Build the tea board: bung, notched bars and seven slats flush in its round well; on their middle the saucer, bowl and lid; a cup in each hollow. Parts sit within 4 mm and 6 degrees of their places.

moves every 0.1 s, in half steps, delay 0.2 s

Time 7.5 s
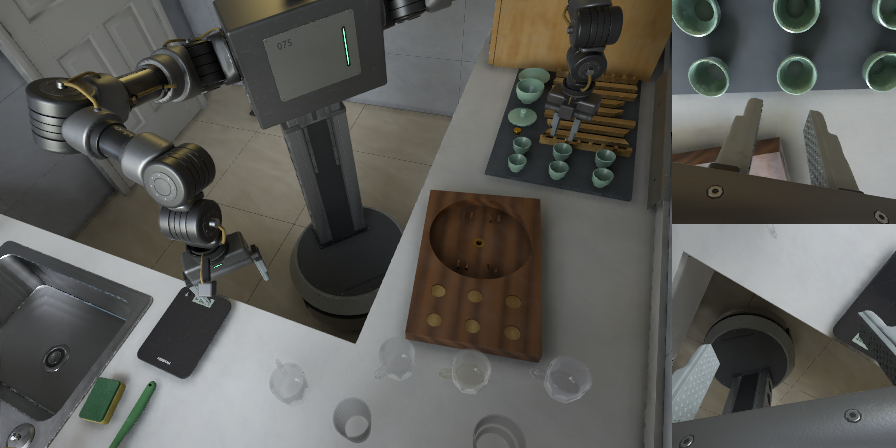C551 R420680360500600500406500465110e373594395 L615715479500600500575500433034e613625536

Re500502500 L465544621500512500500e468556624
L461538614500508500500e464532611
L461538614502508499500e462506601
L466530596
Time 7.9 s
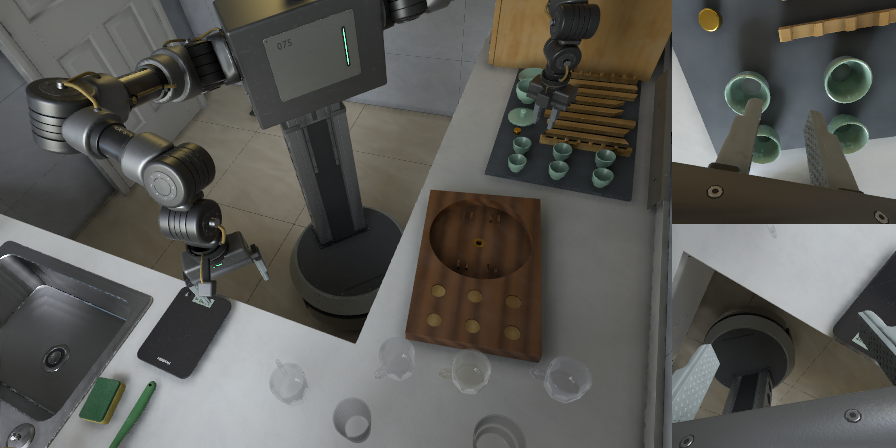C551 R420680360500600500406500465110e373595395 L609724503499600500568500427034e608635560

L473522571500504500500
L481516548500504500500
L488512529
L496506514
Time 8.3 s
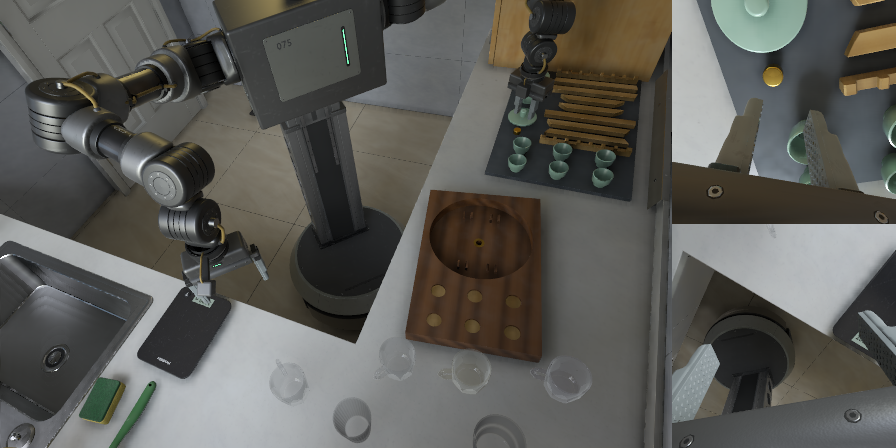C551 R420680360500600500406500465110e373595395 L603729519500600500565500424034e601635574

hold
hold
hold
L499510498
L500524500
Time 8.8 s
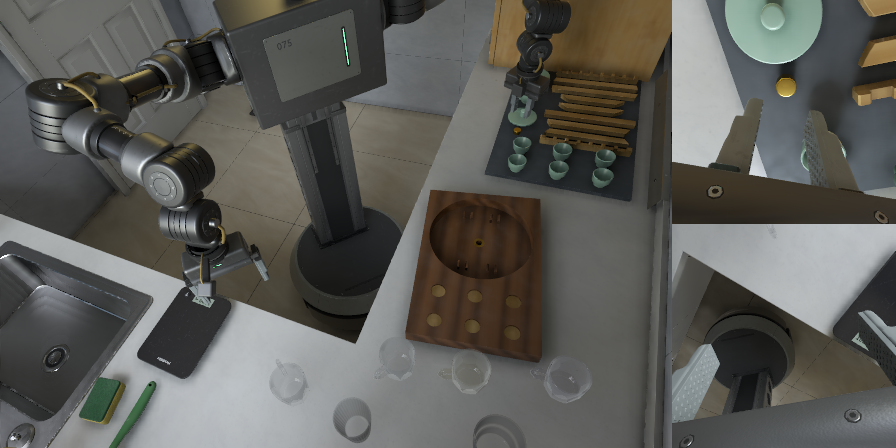C551 R420680360500600500406500465110e373595395 L602730521500600500565500424034e600635575

L502546499
L504562499
L502562499
L500552500
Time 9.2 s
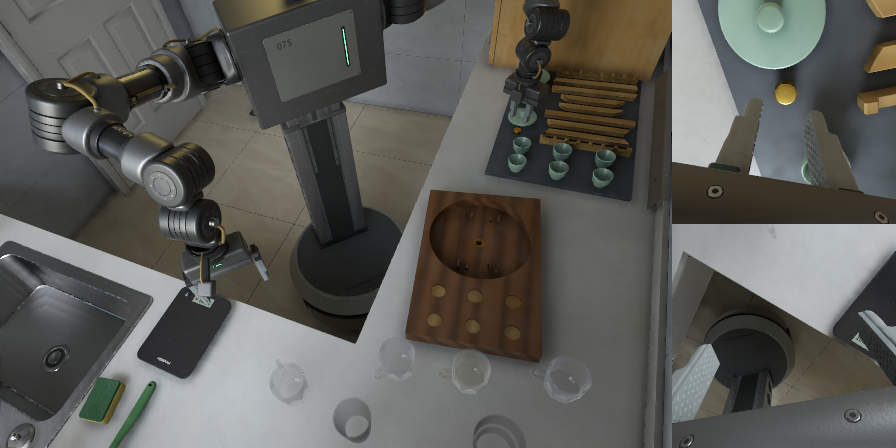C551 R420680360500600500406500465110e373595395 L602738520500600500565500424034e602635571

L498538501
R498500501 L500526500
L500512500
hold
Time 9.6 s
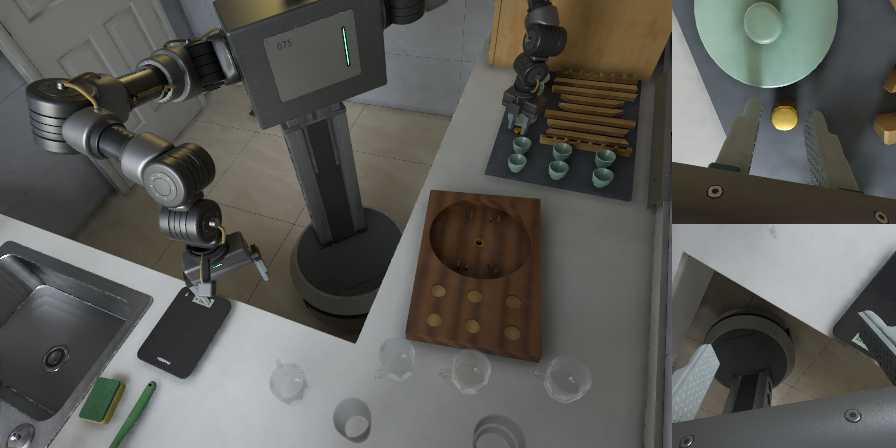C551 R420680360500600500406500465110e373595395 L603747520500600500565500424034e605636566

hold
L500500500500500500483
hold
hold
hold
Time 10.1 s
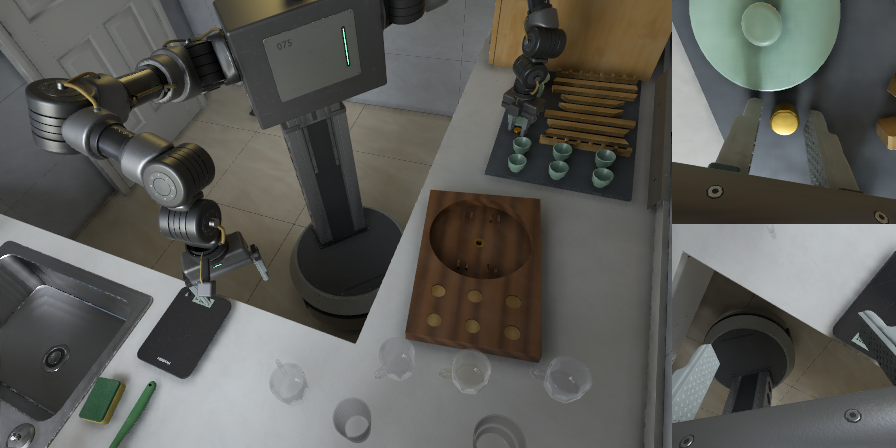C551 R420680360500600500406500465110e373595395 L603748520500600500565500424021e605636565

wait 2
L498486501
L498470499
L495448491
L489434478
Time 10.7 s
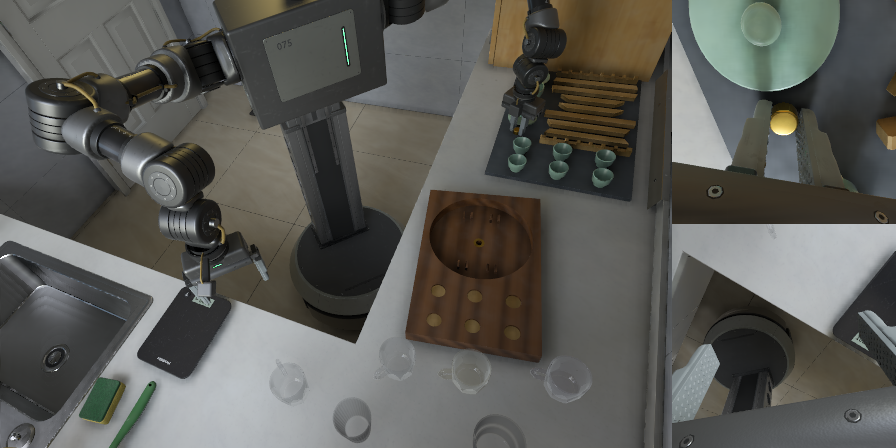C551 R420680360500600500406500465110e373595395 L603746520500600500565500424021e604635567

L474436447
L458450415
L446470389
L443486379
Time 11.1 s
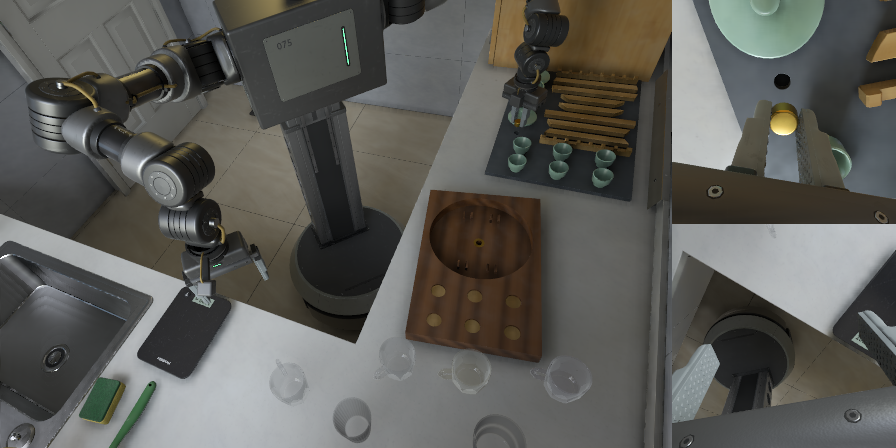C551 R420680360500600500406500465110e373595395 L598733511500600500565499424021e606635563

L440496376
L438498379
L439500380
L440500382
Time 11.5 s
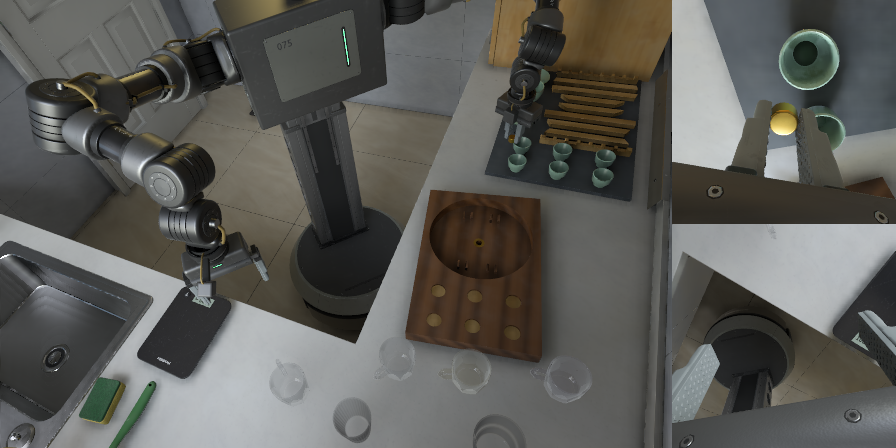C551 R420680360500600500406500465110e373595395 L588731489500600500565500424021e614635533

L439500380
L440498378
L441498380e463496363
L440498378
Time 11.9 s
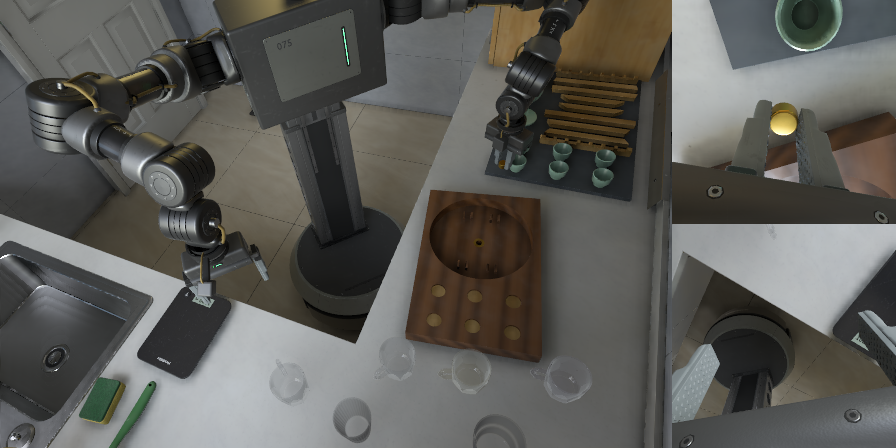C551 R420680360500600500406500465110e373595395 L574731462500600500565500424021e611637502

L441500380
L442502382
L443510388
L449522398
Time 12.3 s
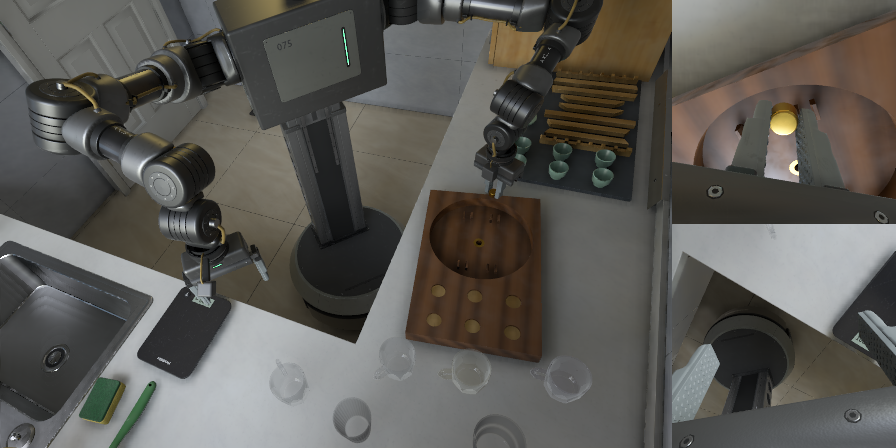C551 R420680360500600500406500465110e373595396 L563732437500600500565500424021e601637477

L462538422
L477548451
L491542478
L498530494
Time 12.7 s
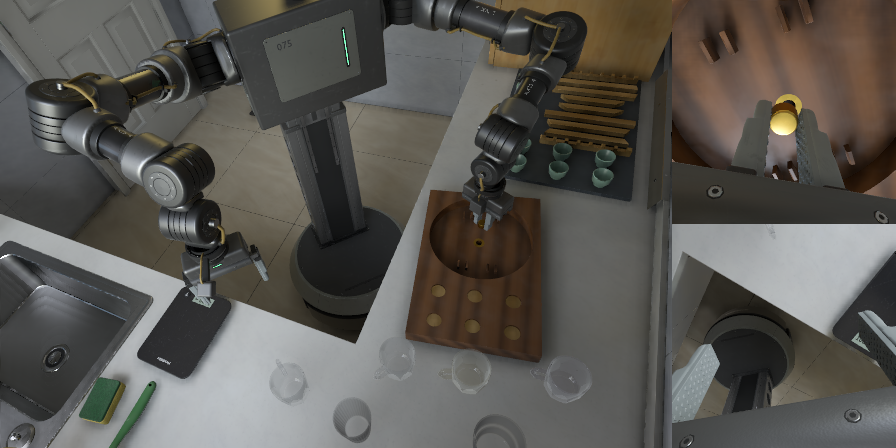C551 R420680360500600500406500465110e373595396 L555737421500600501565501424021e589643462

L501514502
hold
L500500500
L500500500
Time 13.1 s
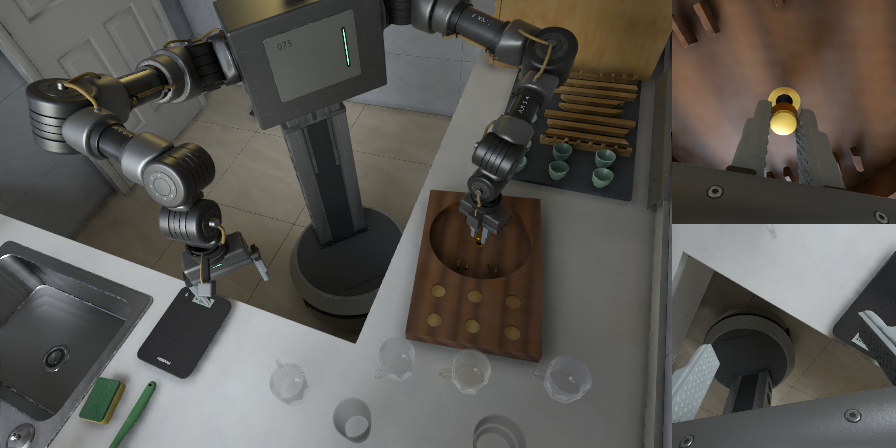C551 R420680360500600500406500465110e373595396 L554743420500600500565500424021e588645461

hold
L501502502
L502510499e497498497
L502514499
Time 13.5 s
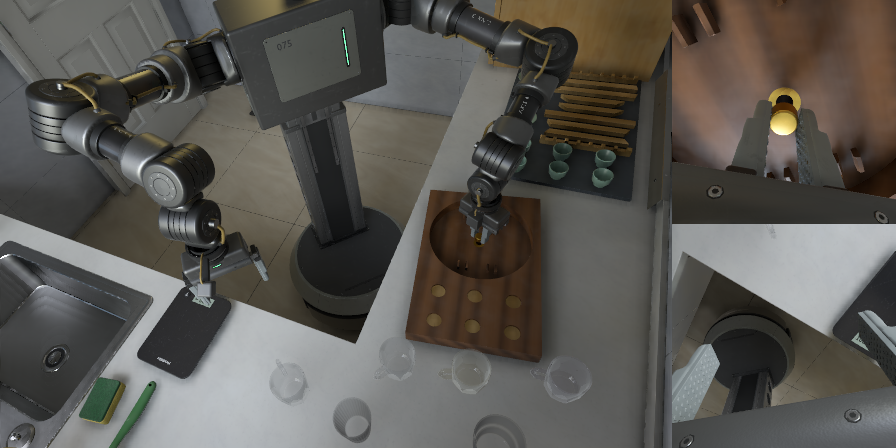C551 R420680360500600500406500465110e373595396 L554743420500600500565500424021e588645461

L500514500
L501514502
L500514500
L500512500
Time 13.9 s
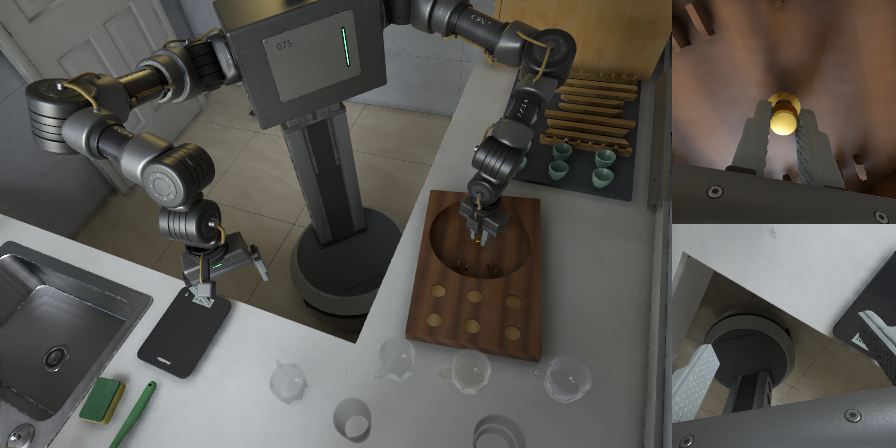C551 R420680360500600500406500465110e373595395 L554746420500600500565500424021e587646461

L500512500
L500510500
L500508500
hold
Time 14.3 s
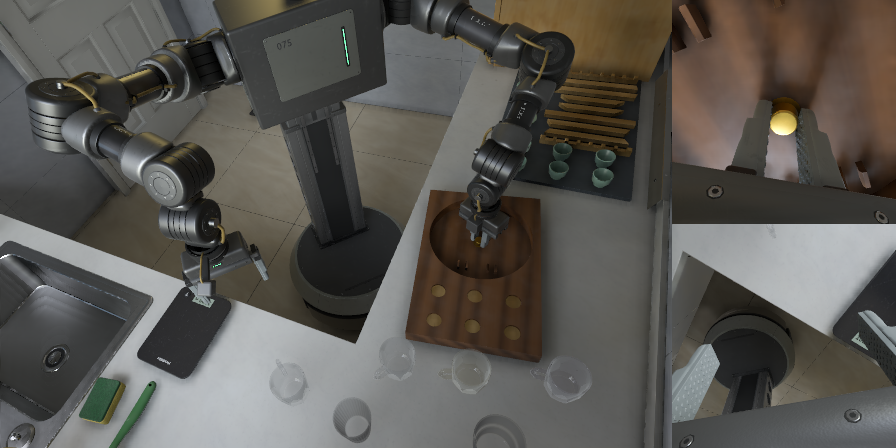C551 R420680360500600500406500465110e373595395 L554748420500600500565500424021e587648461

hold
L500500500
hold
hold
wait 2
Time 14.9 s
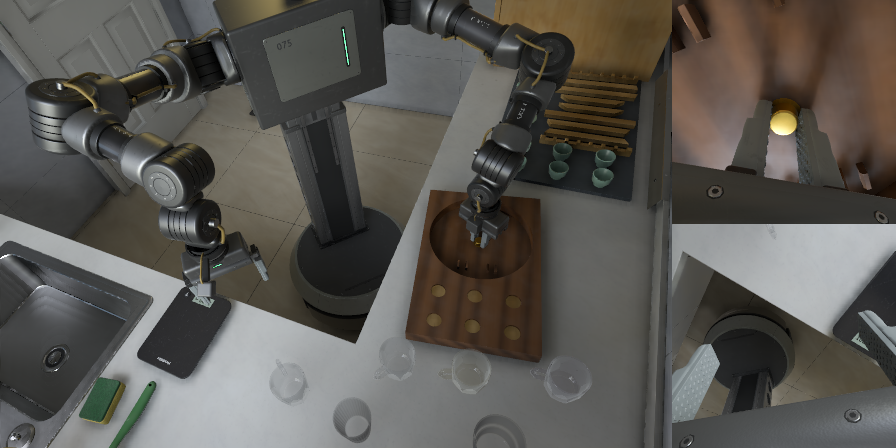C551 R420680360500600500406500465110e373595395 L554748420500600500565500424021e587648461

hold
hold
hold
L500500500500500500510
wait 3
L500496500
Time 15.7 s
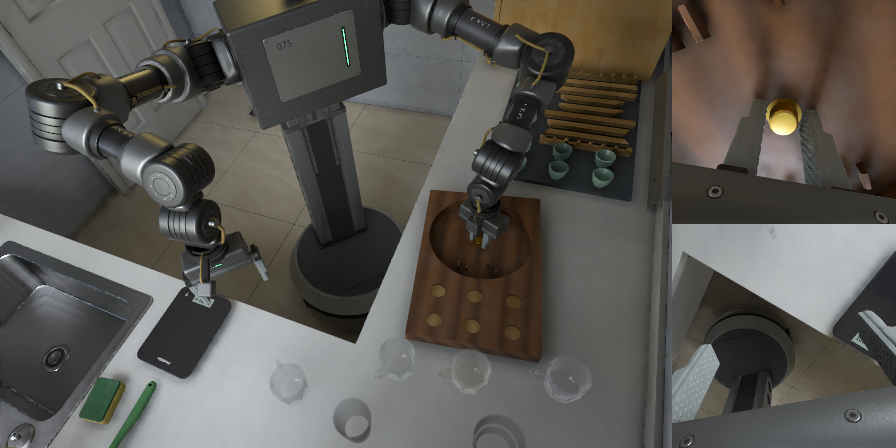C551 R420680360500600500406500465110e373595395 L554748420500600500565500424031e587648461

L500486500
L501474502
L508460506500502500500
L520452517500508500493
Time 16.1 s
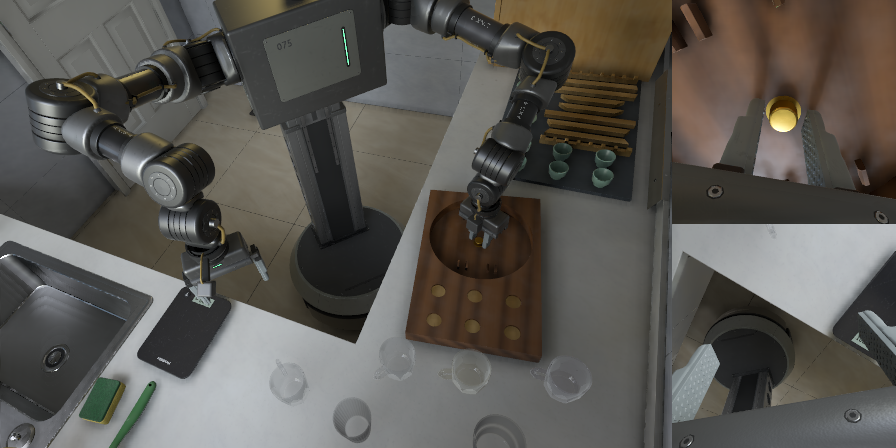C551 R420680360500600500406500465110e373595395 L554744420500600500565500424031e588646461

L546454536500516500500
L572464560500526500500
L594476576500532500500
L605484585500536500500e566472601
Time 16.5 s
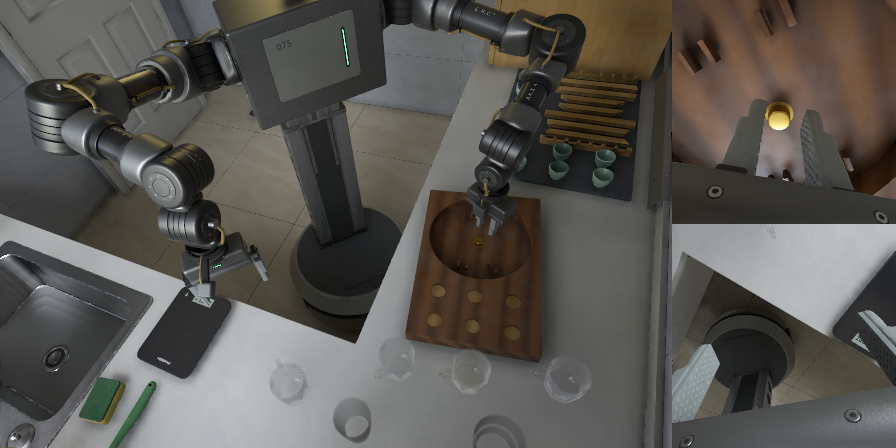C551 R420680360500600500406500465110e373595395 L562736426500600500557500418024e596640470

L607488585500538500500e559474607
L607486587502538499500e551478608
L604488584502538499500e541484609
L607488585500538500500e535486611
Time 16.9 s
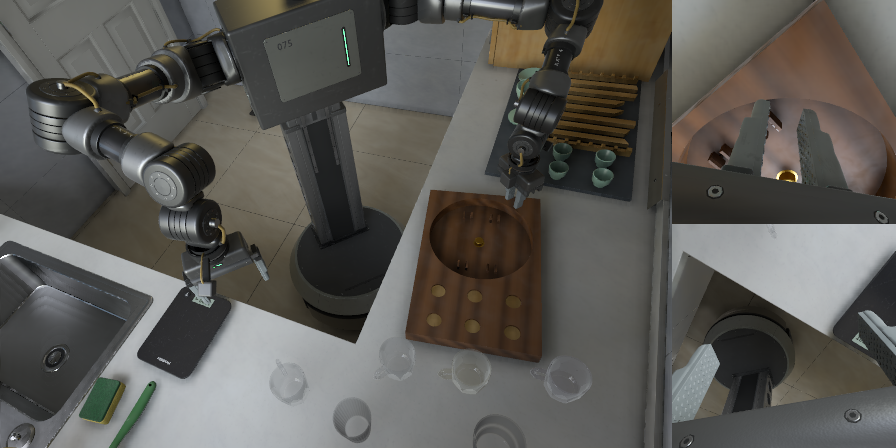C551 R420680360500600500406500465110e373595396 L584733444500600500534500406024e608635491

L607488587500538500500e527486611
L606490587500538500500e521488604
L604490584499538498500
L604488584499538498500
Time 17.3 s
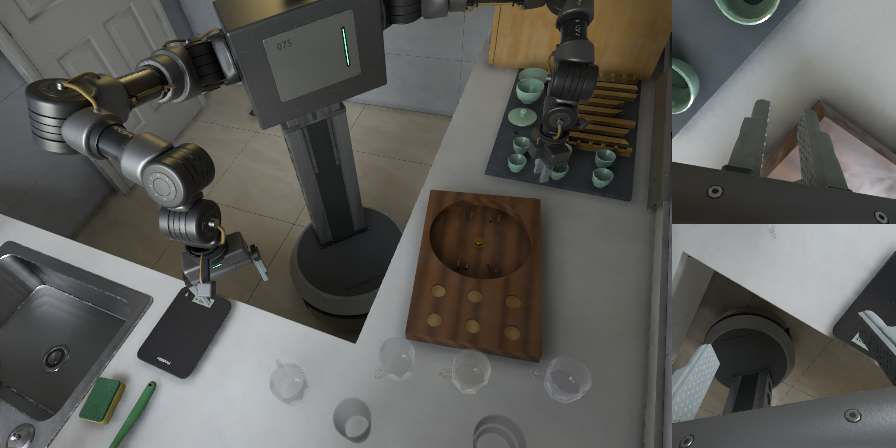C551 R420680360500600500406500465110e373595395 L605731461500600500508500400024e613632514

L607488585502538499500
L607488585502538499500
L601490580500536500500
L591490573499532498500
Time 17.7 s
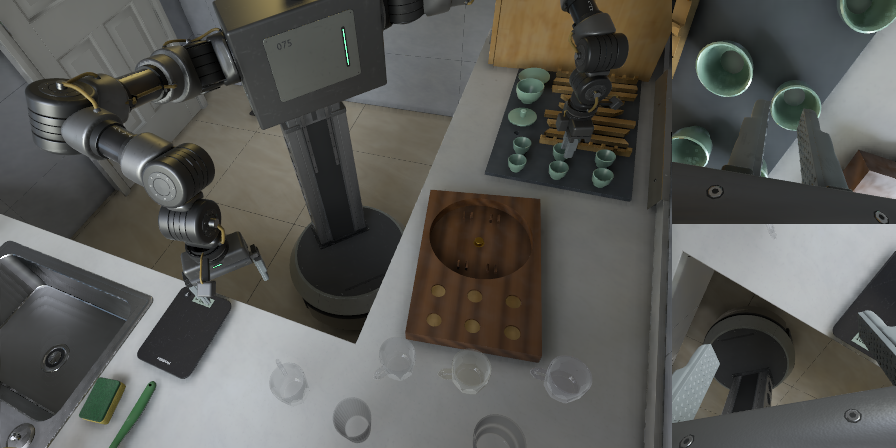C551 R420680360500600500406500465110e373595395 L627729479500600500482500402024e614632531

L577492561499528498500
L560492547501522498500
L540494530502516499500
L524496518
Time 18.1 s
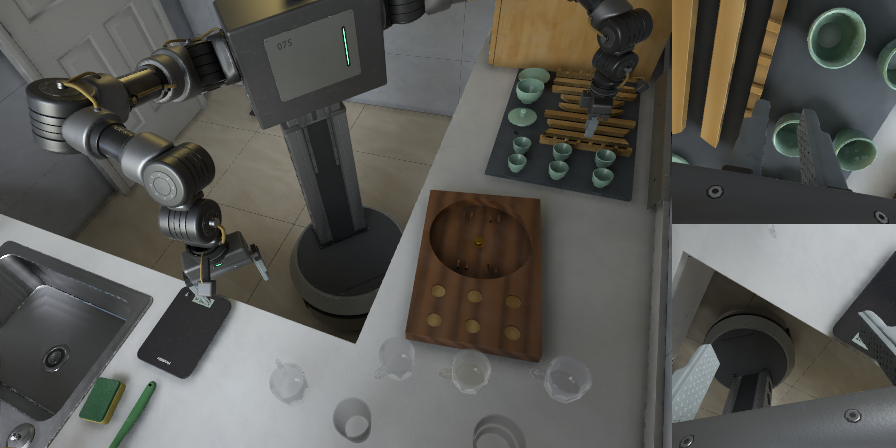C551 R420680360500600500406500465110e373595395 L643727492500600500462500408024e613632539

L511500509500504500500
hold
hold
hold
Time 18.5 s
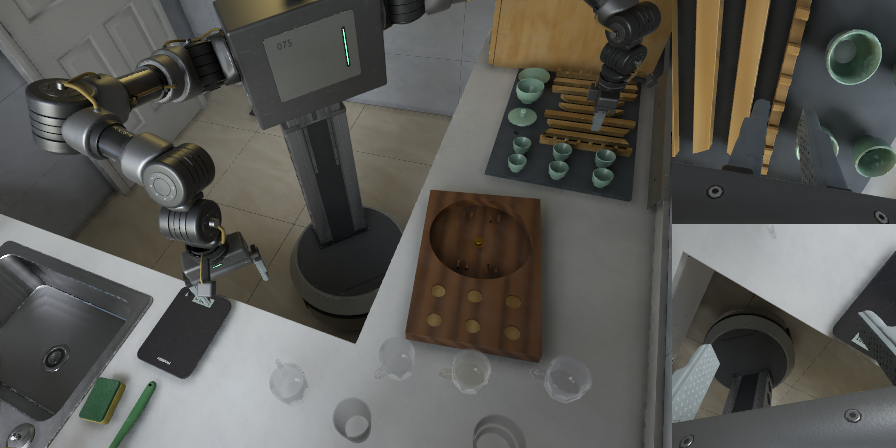C551 R420680360500600500406500465110e373595395 L646727494500600500459500409024e613632539

L499512498
L501530498
L505554496
L509568495
L505568496
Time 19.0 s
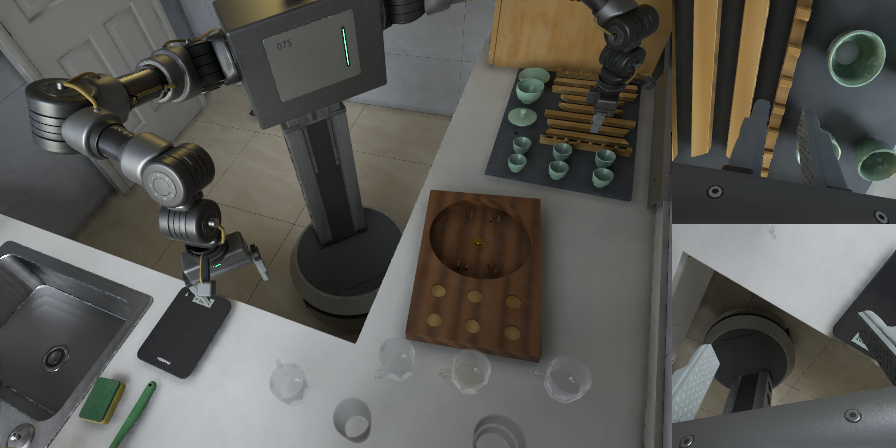C551 R420680360500600500406500465110e373595395 L646731494500600500459500409024e613634536

L502558499
L500544500
L500530500
L500516500
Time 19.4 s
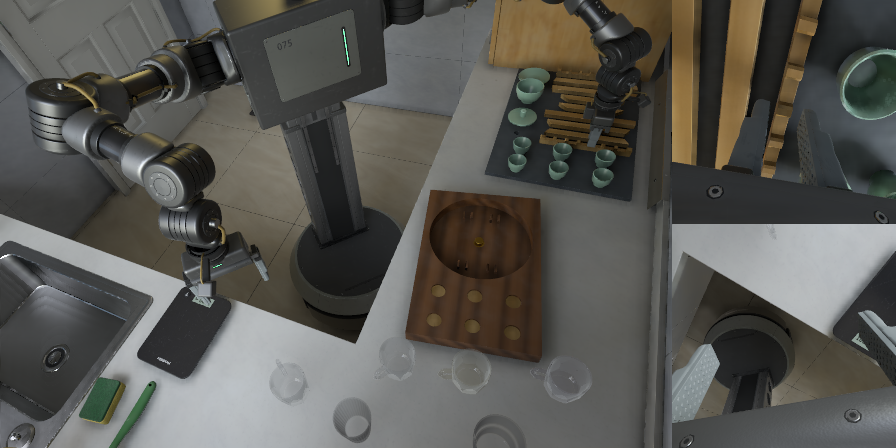C551 R420680360500600500406500465110e373595395 L647745493500600500459500409024e614638530

hold
hold
L500498500499500498484
hold
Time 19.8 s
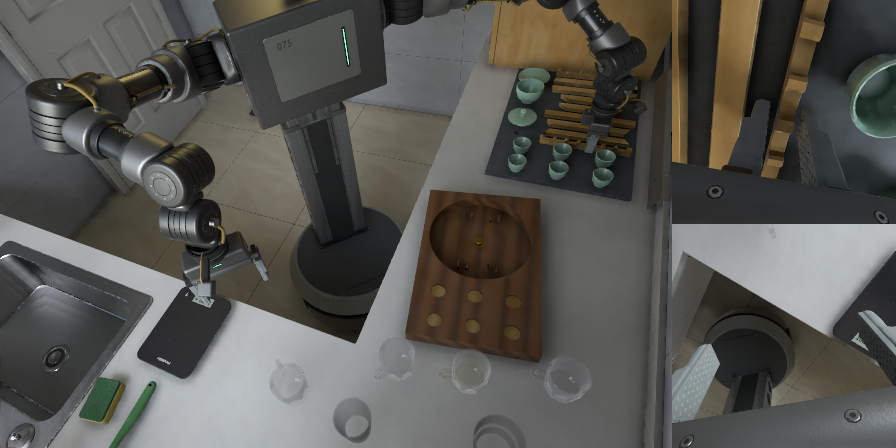C551 R420680360500600500406500465110e373595395 L647747493500600500459500409024e614639530

L500498500500500500500
hold
hold
hold
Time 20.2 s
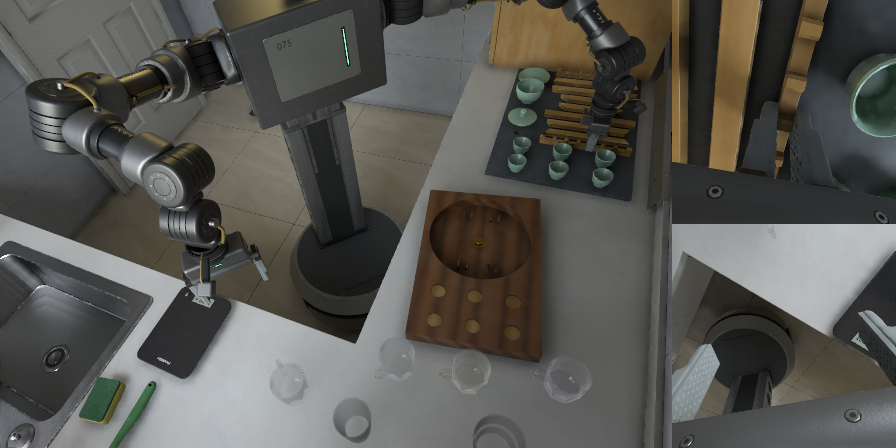C551 R420680360500600500406500465110e373595395 L647747494500600500459500409012e614639530

L498486501
L498470501
L498450501
L494438495500502500500
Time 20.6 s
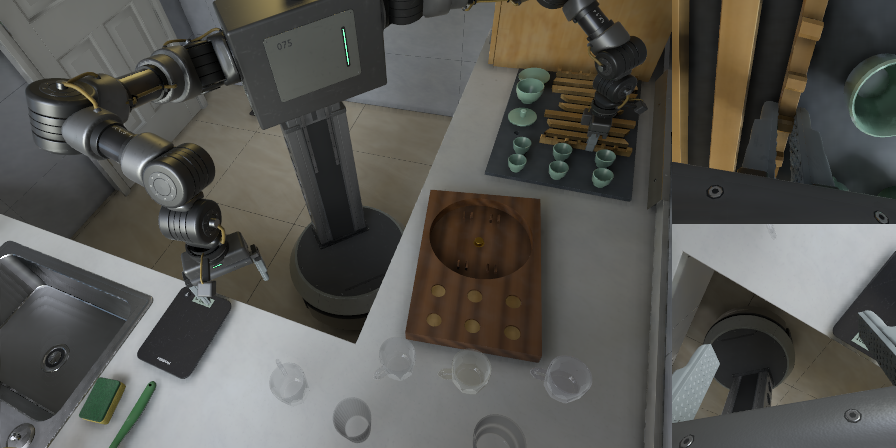C551 R420680360500600500406500465110e373595395 L647744493500600500459500409012e614638531

L477438478500512500500
L454448459500522500500
L429468436502532499500
L411482418501540502500
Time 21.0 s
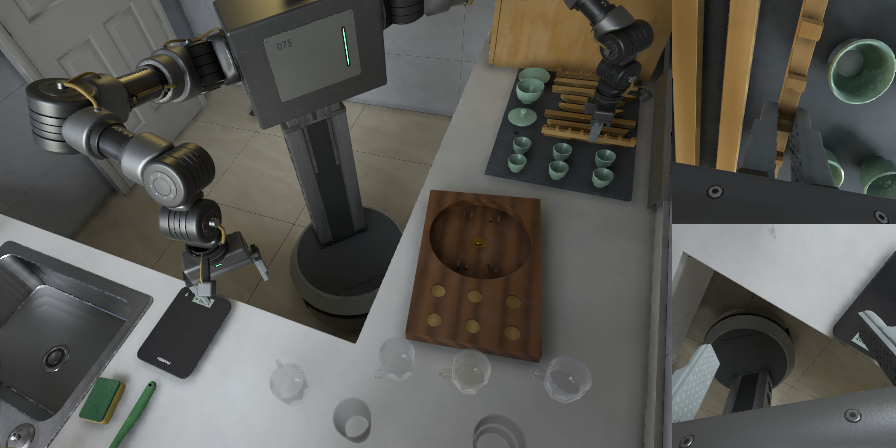C551 R420680360500600500406500465110e373595395 L644734491501600499454500411012e614634535

L400494411501546502500e504488443
L398498410501548502500
L398498410500546500500
L398500410500546500500
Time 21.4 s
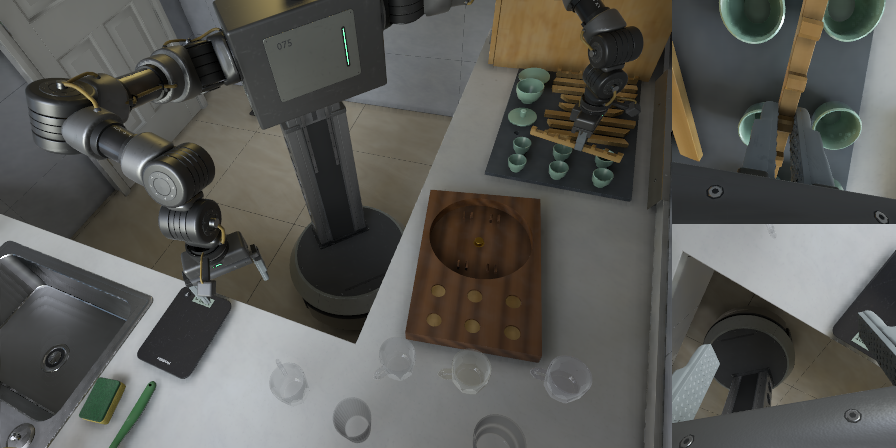C551 R420680360500600500406500465110e373594395 L626730475500600500431500427012e614632525

L400500409500546500500
L400500411501546502500e484496398
L398500410499546502500e479492396
L400498411500546500500
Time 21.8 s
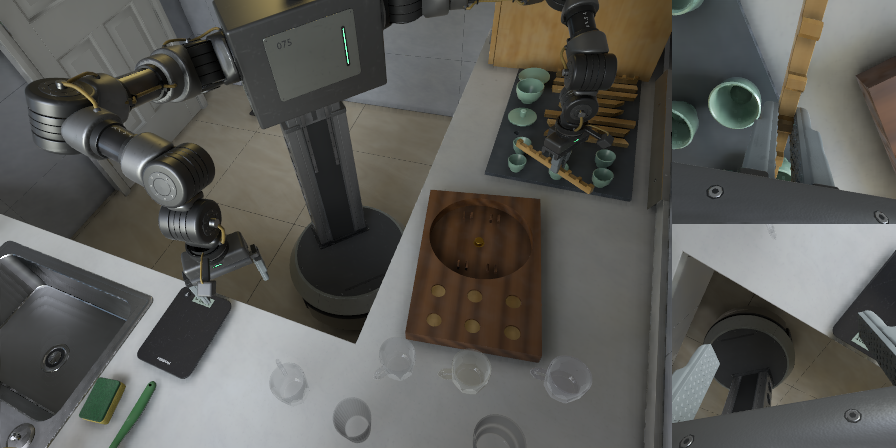C551 R420680360500600500406500465110e373595395 L603730454500600500410501457012e612632506

L398498412500546500500
L400500411500546500500
L400500411500546500500
L403500412500546500500
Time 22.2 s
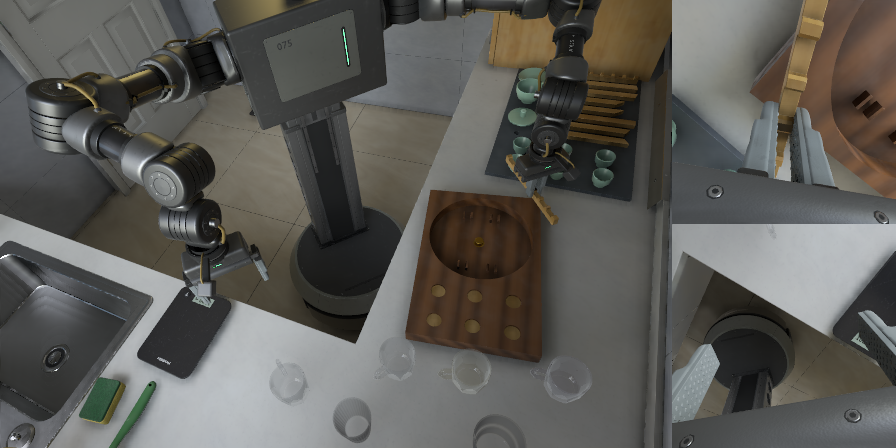C551 R420680360500600500406500465110e373595395 L586730438500600500401500484012e605631484

L407506419498542501500e436498404
L420514430498536501500e438502418
L440524447500528500500e446514437
L463536467500518500500
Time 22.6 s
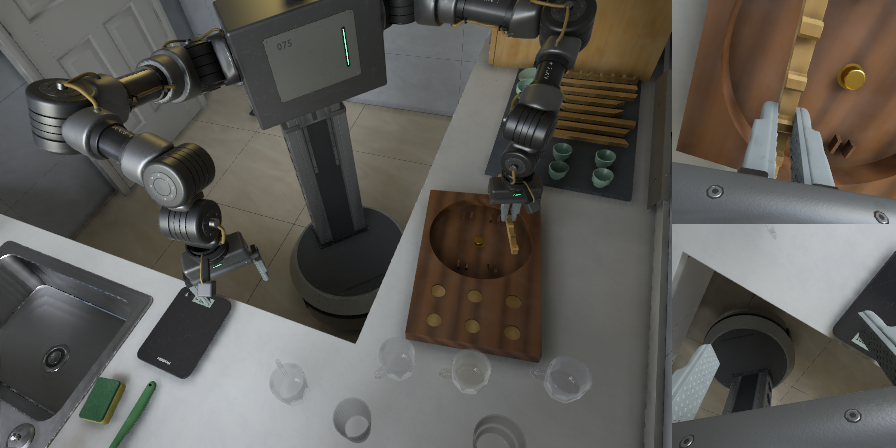C551 R420680360500600500406500465110e373594395 L567731421501600500401501515012e592632464

L485538484
L498538494
L506532498
L508528500
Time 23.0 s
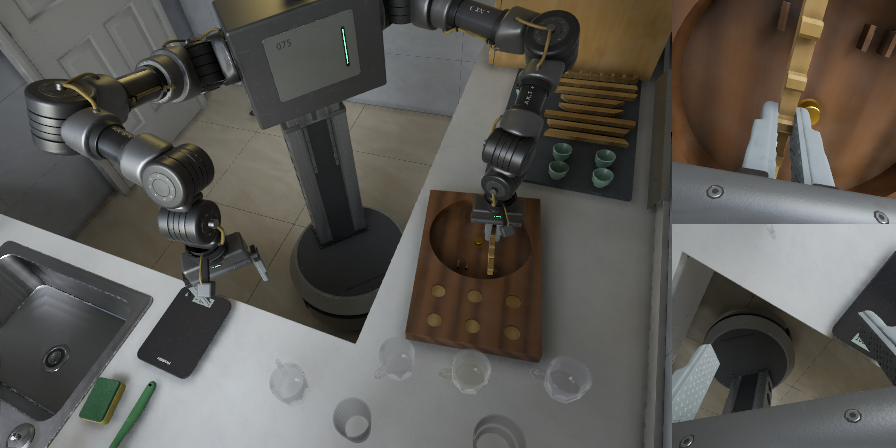C551 R420680360500600500406500465110e373595395 L560739414500600500403500526012e586637458

L506524498
L504524499
L502522501
L500520500
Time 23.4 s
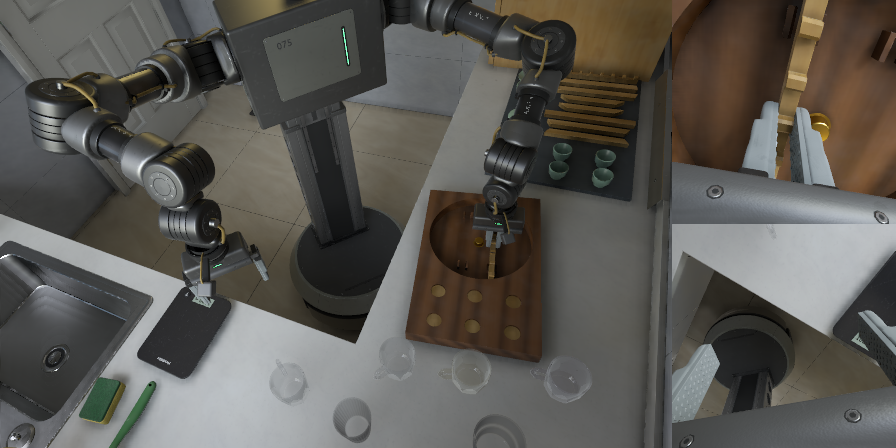C551 R420680360500600500406500465110e373595395 L561744414501600500403501525012e585641458

hold
hold
hold
hold
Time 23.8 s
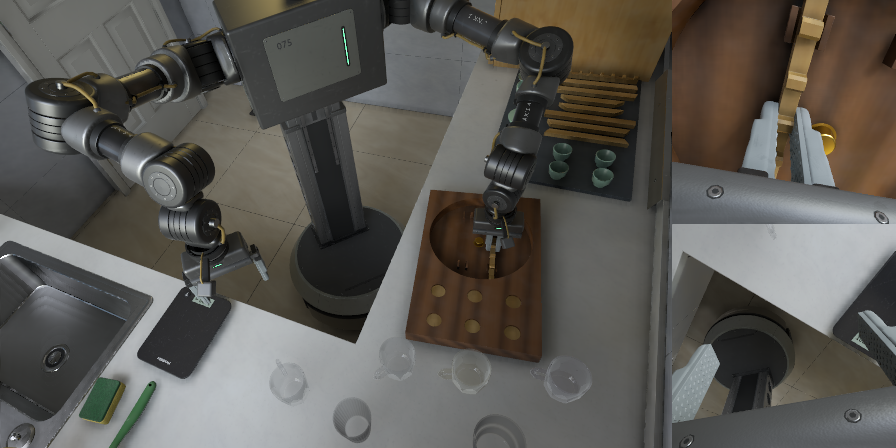C551 R420680360500600500406500465110e373595395 L561747414501600500403501525012e585642458

L500500500
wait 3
L500500500500500500510
L500500500500500500509
hold
hold
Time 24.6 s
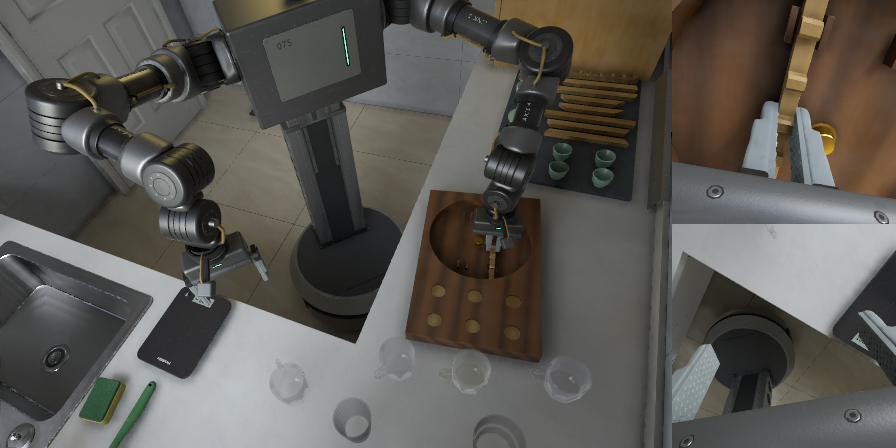C551 R420680360500600500406500465110e373595395 L561747414500600500403501525020e585642458

L500494500
L500482500
L501466502
L501450504
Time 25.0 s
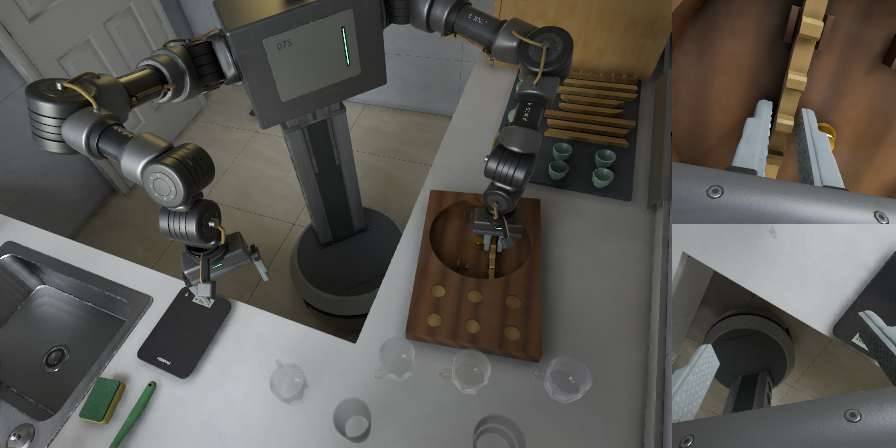C551 R420680360500600500406500465110e373595395 L561745414500600500403501525021e585642458

L512442513
L538448535502502499500
L566462561504502501532
L589478582506504500500
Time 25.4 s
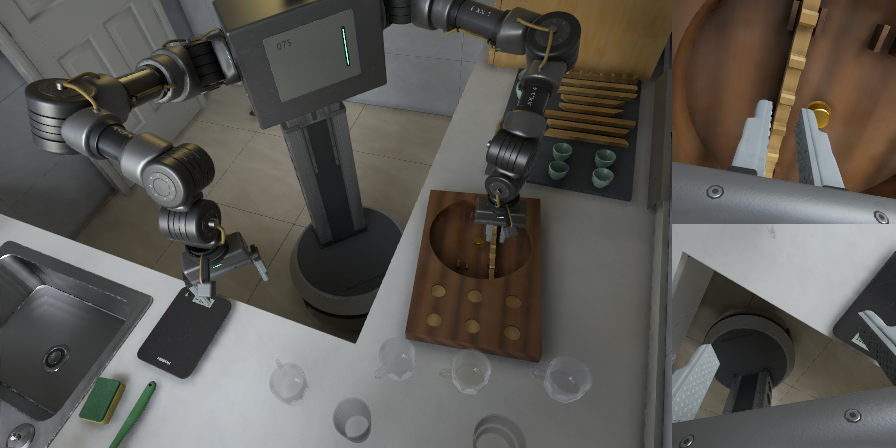C551 R420680360500600500406500465110e373595395 L566734418501600500403501526021e590635462

L603490594508504498500
L607494597508504498500
Re498500501 L605494598506502498500e552484595
L605494598506504498500e546484597
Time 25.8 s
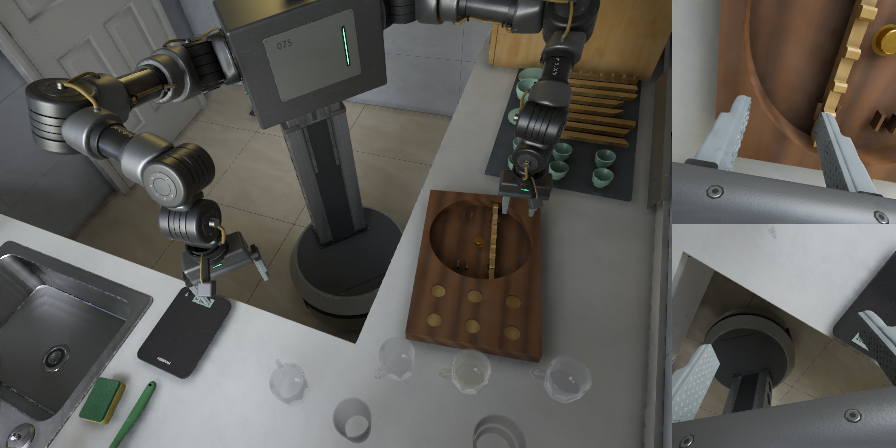C551 R420680360500600500406500465110e373595395 L584732434502600504404500528053e602631479

L607496599506504498500e539486597
L605496598508504498500
L607496597508502498500
L605496598508502498500
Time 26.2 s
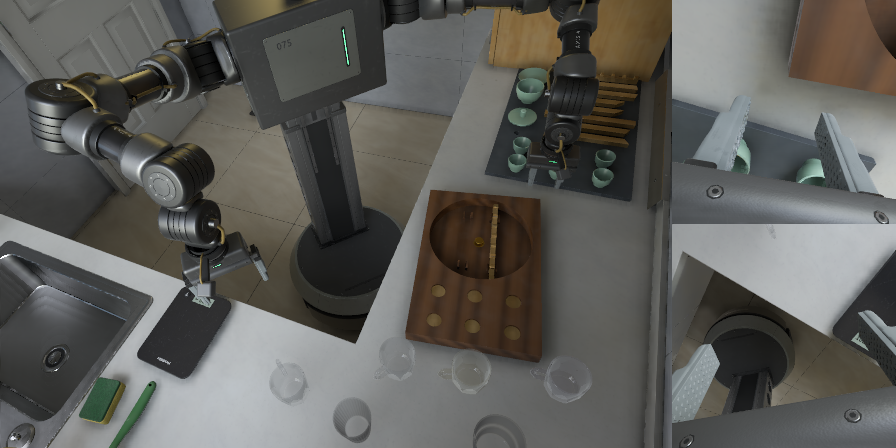C551 R420680360500600500406500465110e373594395 L605731455503600508405500531053e610628499

L599496602505502496500e517510593
L597494607505504496500e511510593
L594494612507504496500
L586496614508504498500
